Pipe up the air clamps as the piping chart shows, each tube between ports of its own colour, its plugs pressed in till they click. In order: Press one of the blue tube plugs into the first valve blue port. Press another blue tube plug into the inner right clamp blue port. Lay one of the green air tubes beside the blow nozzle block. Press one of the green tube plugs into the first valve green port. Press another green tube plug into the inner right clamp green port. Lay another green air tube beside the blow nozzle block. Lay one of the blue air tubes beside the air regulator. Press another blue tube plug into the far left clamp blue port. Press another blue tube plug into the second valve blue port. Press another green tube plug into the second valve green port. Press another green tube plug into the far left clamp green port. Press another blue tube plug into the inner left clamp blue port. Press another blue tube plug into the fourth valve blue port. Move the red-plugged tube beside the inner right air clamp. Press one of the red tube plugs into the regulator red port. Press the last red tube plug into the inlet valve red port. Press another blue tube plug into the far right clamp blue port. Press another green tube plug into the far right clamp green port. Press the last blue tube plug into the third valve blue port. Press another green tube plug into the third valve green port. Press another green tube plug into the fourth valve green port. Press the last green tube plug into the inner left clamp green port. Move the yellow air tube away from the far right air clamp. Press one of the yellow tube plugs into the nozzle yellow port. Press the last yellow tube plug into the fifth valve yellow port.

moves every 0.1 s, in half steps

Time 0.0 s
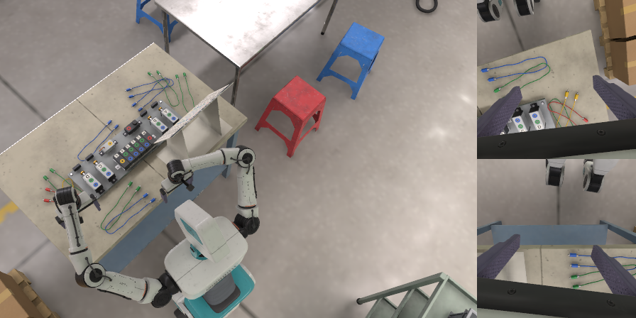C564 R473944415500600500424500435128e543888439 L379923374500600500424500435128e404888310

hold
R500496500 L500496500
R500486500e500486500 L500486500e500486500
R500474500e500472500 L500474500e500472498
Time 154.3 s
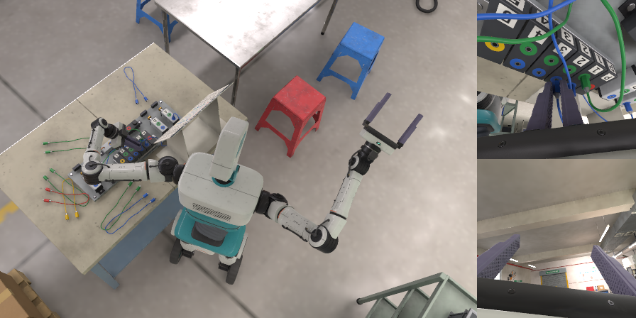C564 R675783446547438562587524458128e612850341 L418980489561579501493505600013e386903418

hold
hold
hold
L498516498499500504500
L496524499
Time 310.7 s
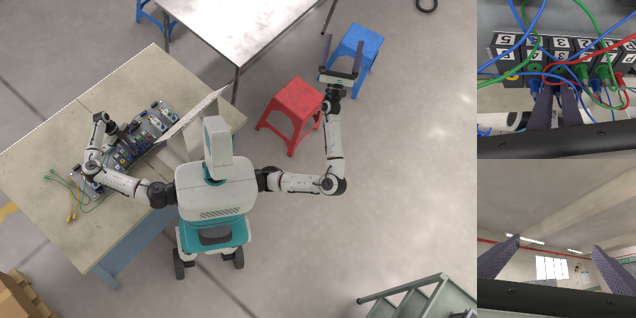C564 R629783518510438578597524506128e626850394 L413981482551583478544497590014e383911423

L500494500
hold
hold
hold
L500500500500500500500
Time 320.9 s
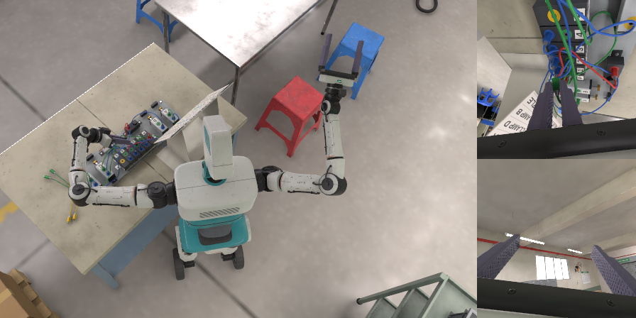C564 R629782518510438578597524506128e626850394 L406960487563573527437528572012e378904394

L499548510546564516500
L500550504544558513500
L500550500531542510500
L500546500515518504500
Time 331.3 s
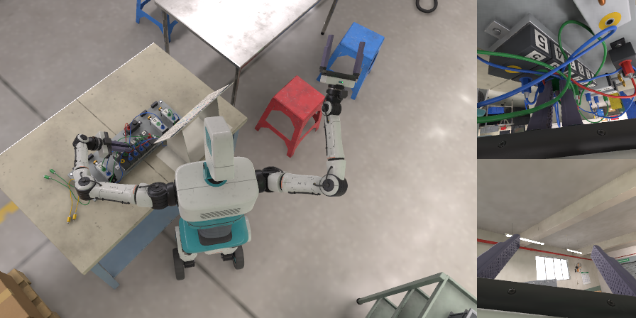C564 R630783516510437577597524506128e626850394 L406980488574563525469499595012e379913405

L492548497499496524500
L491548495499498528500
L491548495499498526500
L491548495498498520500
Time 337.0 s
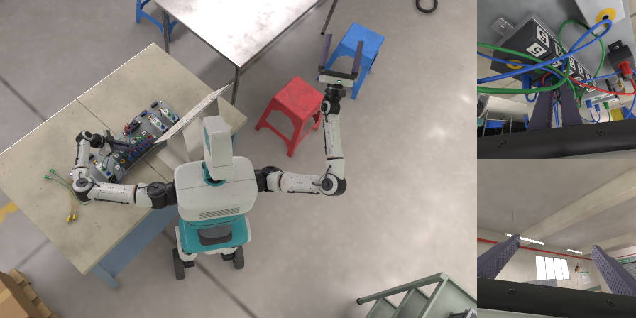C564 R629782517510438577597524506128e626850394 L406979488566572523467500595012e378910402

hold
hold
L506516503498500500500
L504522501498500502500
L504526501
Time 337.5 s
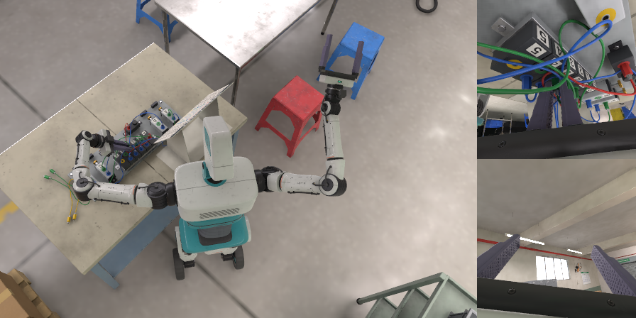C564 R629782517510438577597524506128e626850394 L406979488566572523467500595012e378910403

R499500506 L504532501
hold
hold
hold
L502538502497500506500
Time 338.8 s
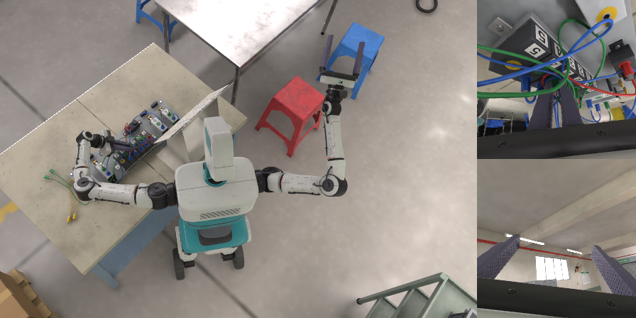C564 R630782516510437577597524506128e626850394 L406980488566571523468500595012e378911403

L498540500497498506500
L498532500e500498500
L500524500499498504500e498494502
L500516500498500502500
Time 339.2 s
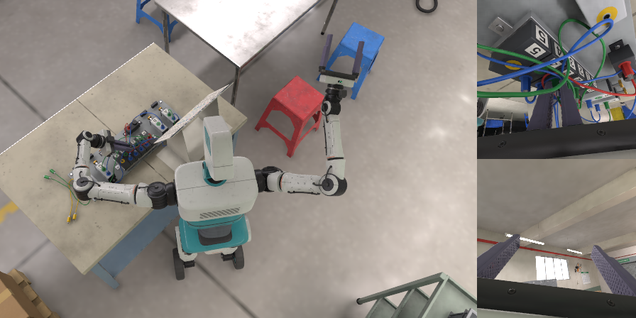C564 R629783517510438577597524506128e626850394 L406980488566572523468500595012e378910403

L500508500500500500500
L502502502
L502500502
hold
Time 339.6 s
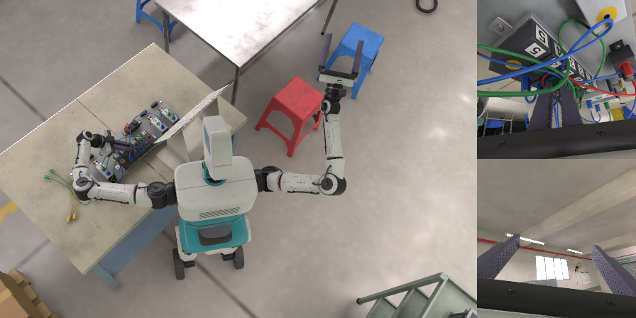C564 R629782517510438578597524506128e626850394 L406980488566572523468500595012e378910403

L502500502500500498500
hold
hold
L502500500502500498510
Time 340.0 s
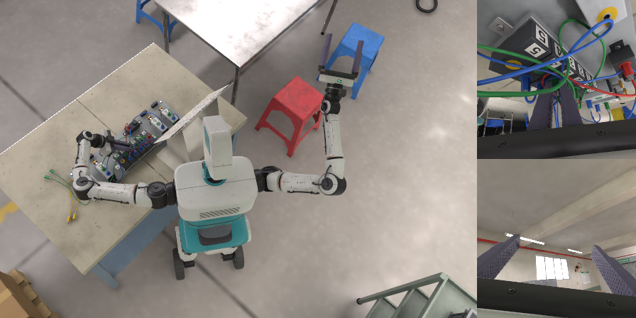C564 R629782518510438578597523506128e626850394 L406980488566572522468500595012e378910403

L502500500502500498506
hold
hold
hold
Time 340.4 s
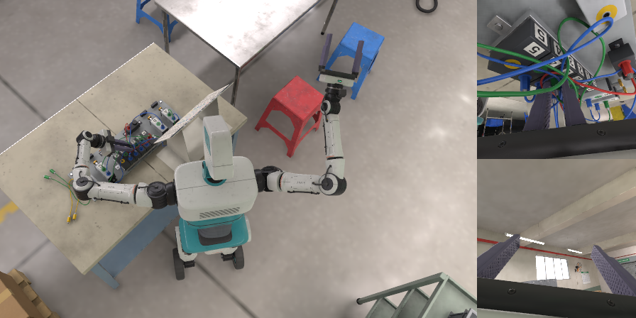C564 R629782518510438578597524506128e626850394 L407980488567571523468500595018e378910403

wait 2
L500500498
L500498498
L500496500
L500494500
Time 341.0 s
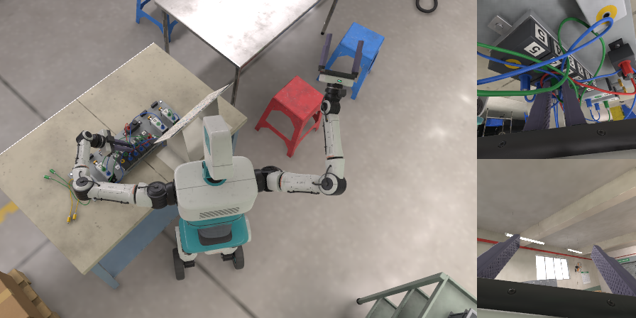C564 R629782518510438578597524506128e626850394 L406979488567571523468500595018e378910403

hold
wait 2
L500498500500500500482
hold
hold
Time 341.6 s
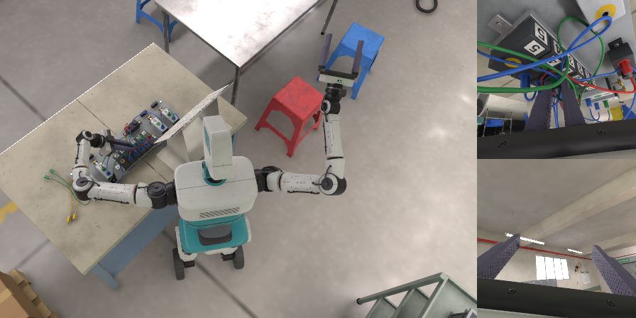C564 R629782518510438578597524506128e626850394 L406979488566571523467499595013e378909402

L502500498
hold
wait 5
L500506498498500500500
L500512498
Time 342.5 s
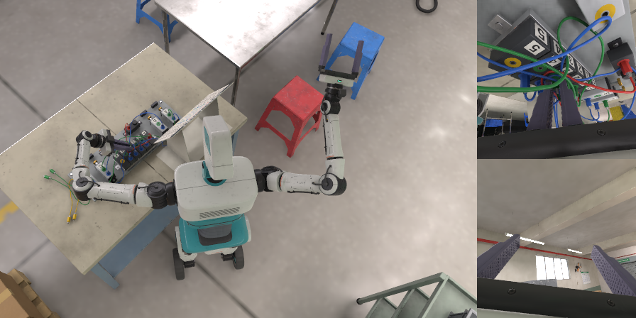C564 R629782517510438578597524506128e626850394 L406979488566571523467499595013e378909402

L500520498496500502500
L500526498497500504500
L498532498
L498538496497500506500
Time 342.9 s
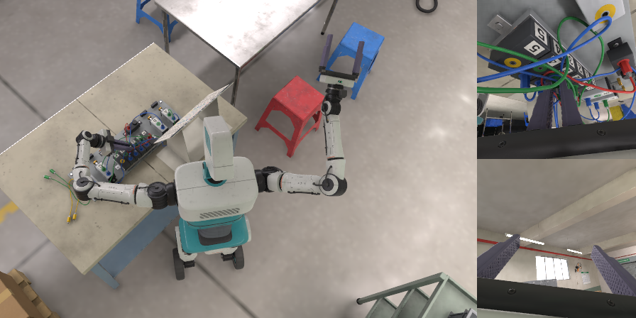C564 R630782517510438577597524506128e626850394 L406979488567571523468499595013e378910403

L498544496495500509500
L496550497
L496552497
hold
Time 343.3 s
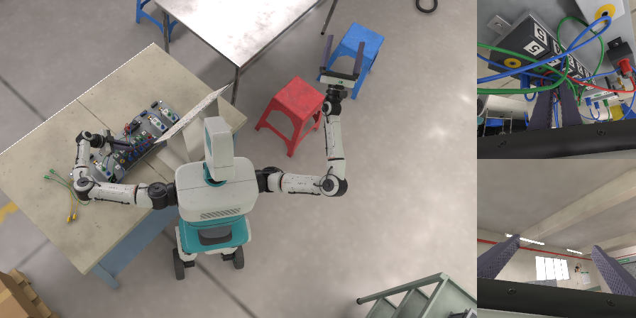C564 R630783516510437577597524506128e626850394 L406979488567571524468499595013e378910403

hold
L500552496490500517500
L500552498489498526500
L502550498487498528500
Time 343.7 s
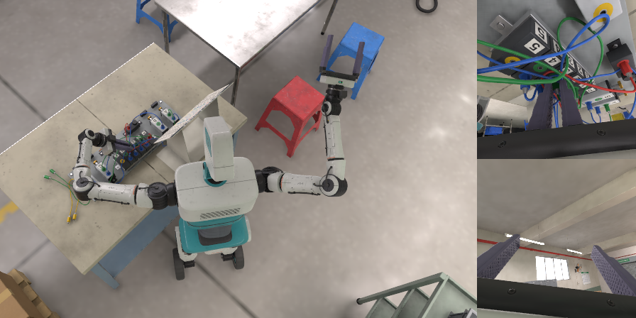C564 R630783516510437577597524506128e626850394 L406979488560577522467499595013e378909403

L504550500489500526500
L506548499489500524500
L506548501489500522500
L506546501492500515500
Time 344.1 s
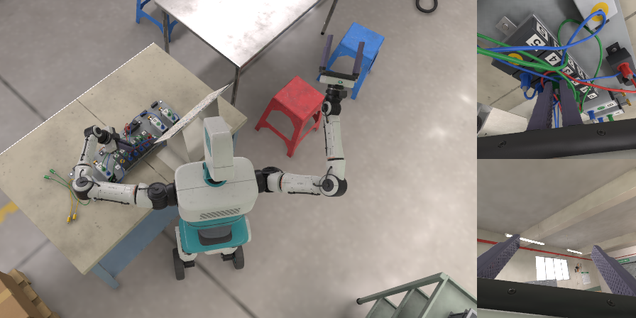C564 R630782516510437577597524506128e626850394 L407980488550585518468499595013e378908403

hold
hold
L504546500498500498500
L502546500501500490500
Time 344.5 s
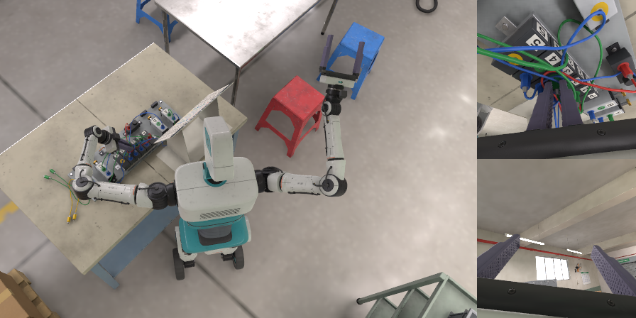C564 R630782516510437577597524506128e626850394 L407980488552583519468499595013e378908403

L502546500502500486500
L500546500503500488500
L498544498501500488500
L496544499501500488500
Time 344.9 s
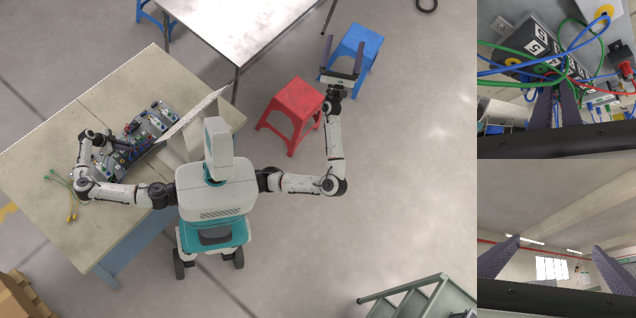C564 R630782517510437577597524506128e626850394 L406980488564574522468500595013e378910403

L496544499501498490500
L496544497503498490500
L494544497503500490500
L492542497501500492500
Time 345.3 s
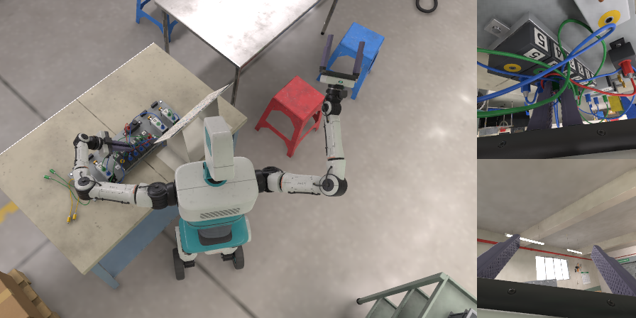C564 R630782517510437577597524506128e626850394 L406980488574563525469500595013e379912404

L489542495501498492500
L489542495501498492500
L489542495500498498500
hold
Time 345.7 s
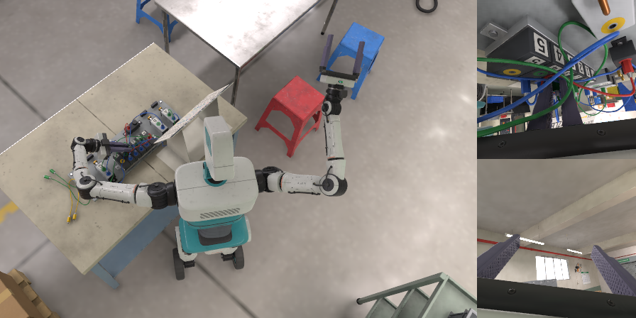C564 R630782517510438577597524506128e626850394 L406980488579555527468499595013e380915406

hold
L492542497494498515500
L492542497491498521500
L494544497491498523500
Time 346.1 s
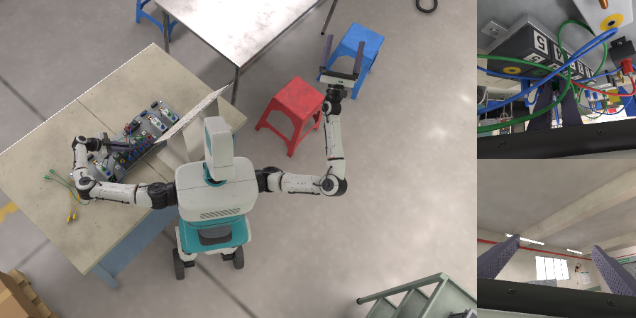C564 R630782517510437577597524506128e626850394 L406980488576560526468499595013e379914405

L494544497491498521500e498488496
L494544497491498521500e498486498
L494546497489498524500
L494546497489498524500
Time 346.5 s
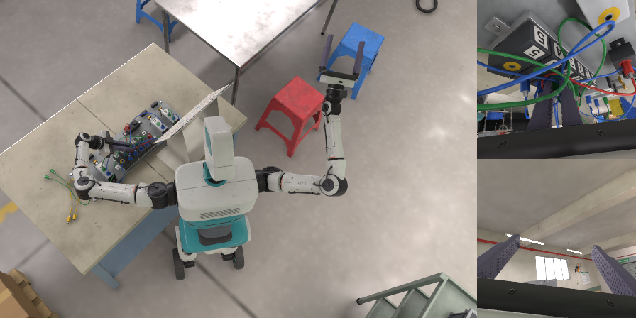C564 R630782517510437577597524506128e626850394 L407980488570568524468499595013e379911404

L494546497491498521500
L494546497492498517500
hold
L494544497495500511500
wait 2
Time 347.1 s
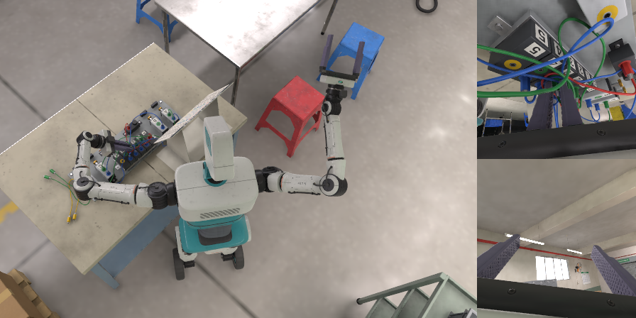C564 R630782517510437577597524506128e626850394 L407980488566571523467499595013e378910403

L494538499495500509500
L496530499495500507500
L496522499497500504500
L498516498
L498508500498500502500
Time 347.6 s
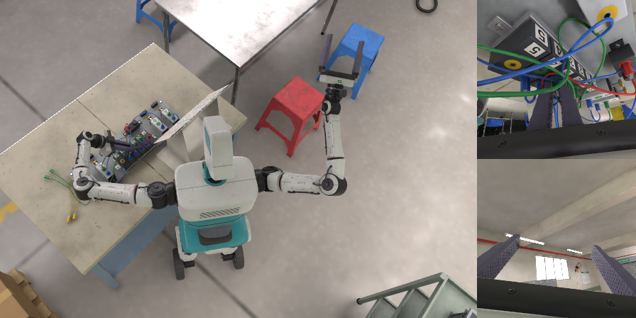C564 R629782517510438577597524506128e626850394 L407980488566571523468500595013e378910403

L498502500500500500500
L498500500
hold
hold
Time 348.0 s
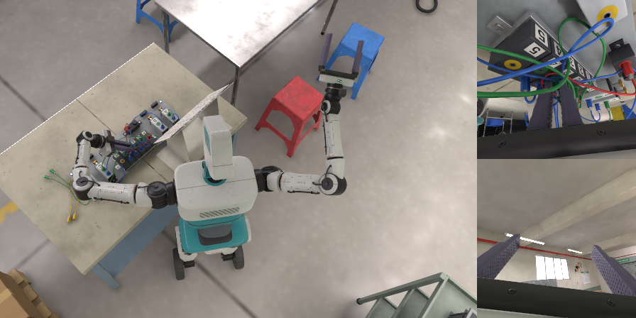C564 R629782518510438578597524506128e626850394 L407980488567571523468500595013e378910403

L498502498501500494500
L496504499503500490500
L496504499504500487500
L496506499504500487500
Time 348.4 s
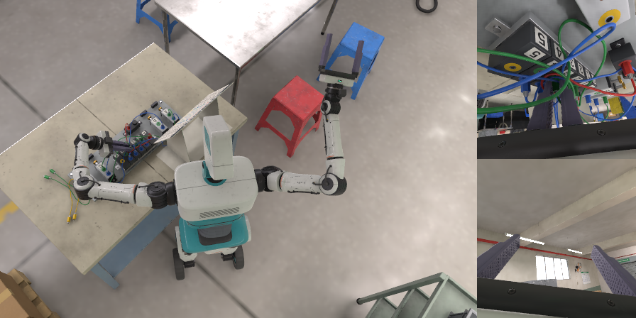C564 R629782517510438578597524506128e626850394 L406980488572564525468500595013e379911404

L494508499503498488500
L494508499503498490500
hold
L496510499500500500500
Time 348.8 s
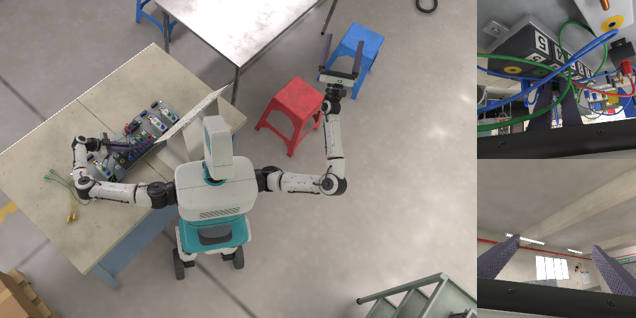C564 R629782517510438578597524506128e626850394 L406980488577559526468500595013e379913405

hold
hold
L496518499
L494526497499500504500
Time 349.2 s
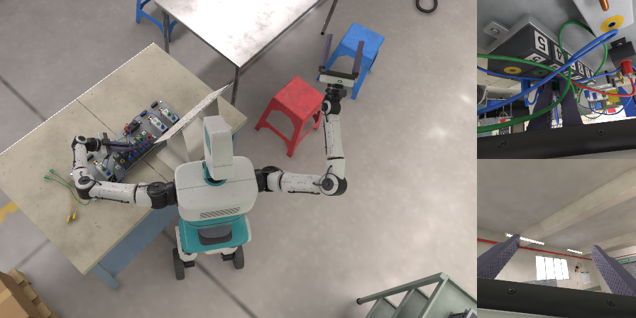C564 R629782517510438577597524506128e626850394 L406980488577558526468500595013e379913405

L494534497497498506500
L492542497497498508500
L492550497495498511500
L489556495494498513500
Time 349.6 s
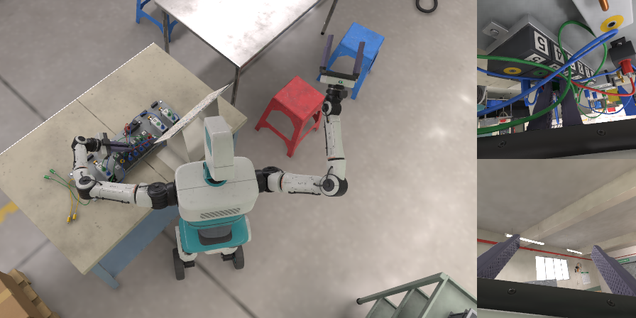C564 R630782516510437577597524506128e626850394 L406980488577558527468499595013e379914406

L489558495
hold
hold
L492552497493498511500
L492544497
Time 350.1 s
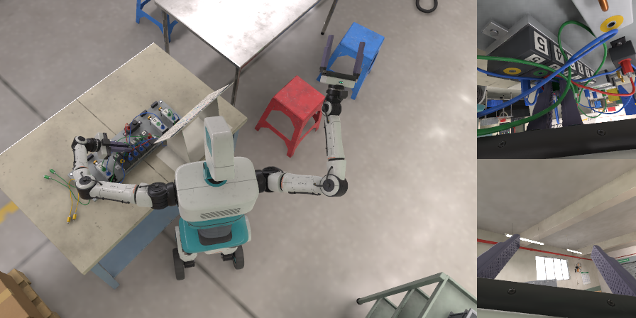C564 R630783516510437577597524506128e626850394 L406980488577558527468499595013e379914406

L492538497493498509500
L494530497495498507500
L494522497497498506500
L496516499497498504500
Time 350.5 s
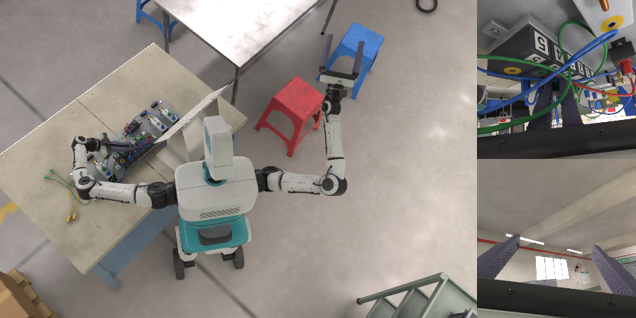C564 R630783517510438577597524506128e626850394 L406980488577558526468500595013e379914405

L496508499
L496502499498500502500
L496500499500500500500
hold
hold
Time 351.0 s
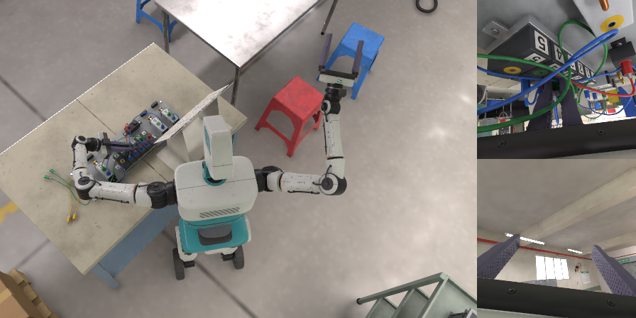C564 R629782518510438578597524506128e626850394 L406980488577558526468500595013e379913405

L500500500
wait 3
L500500500500500500510
L500500500500500500508
hold
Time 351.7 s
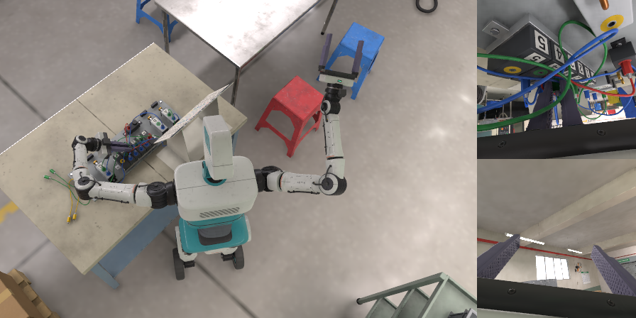C564 R629782518510438578597524506128e626850394 L406980488576559526468500595013e379913404

hold
hold
L498502498497500508500
L496502499493500521500
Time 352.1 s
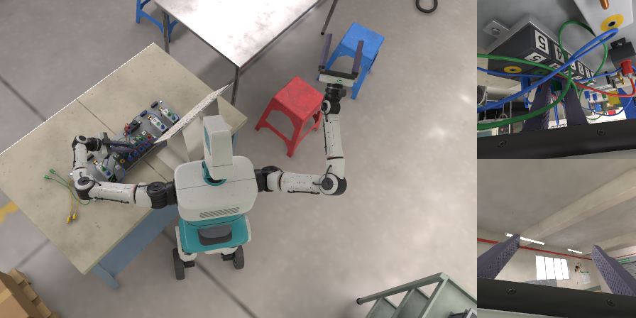C564 R629782518510438578597523506128e626850394 L406980488575561526468500595021e379913404

L496500499489498528500
L498500498490500529500
L498500500490500529500
L498500500490500529500
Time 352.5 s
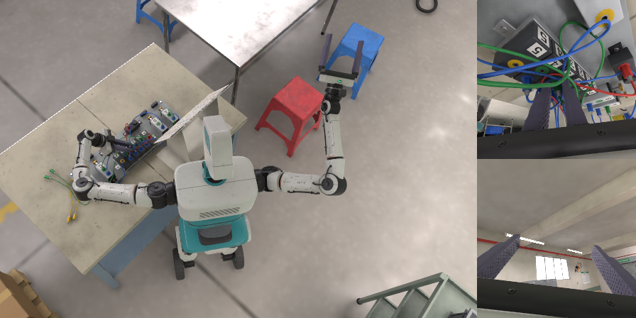C564 R629782517510438577597524506128e626850394 L405980488560577520467500595021e378909402

L498498500494500519500
hold
hold
L500502500500500500479
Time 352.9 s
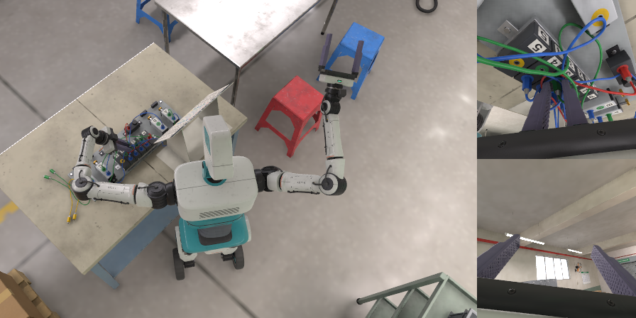C564 R629782517510438578597523506128e626850394 L405979487553583518467500595021e378908402

hold
hold
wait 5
L500500500
L500496500
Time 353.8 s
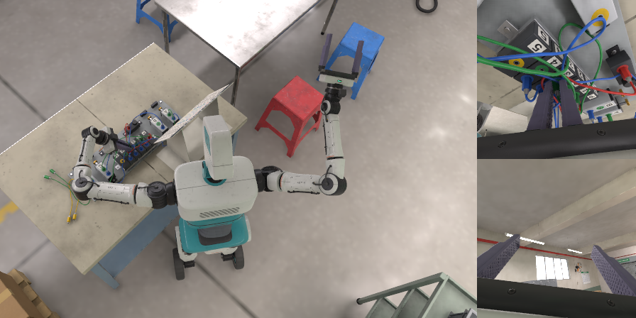C564 R629782518510438578597524506128e626850394 L405980488553583519467500594012e378908402

L500488498
L500480498500508500500
L502472500500518500500
L506468501500526498500
